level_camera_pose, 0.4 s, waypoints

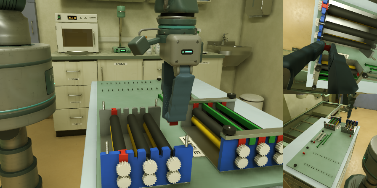R 60 153 397, 0 100 4, -15 -4 99, 16. Base. Camera 296, 0 28 96, 100 -1 0
R515538349500600504485496599016 B500500500

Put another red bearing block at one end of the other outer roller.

R514544341500600503481497598010
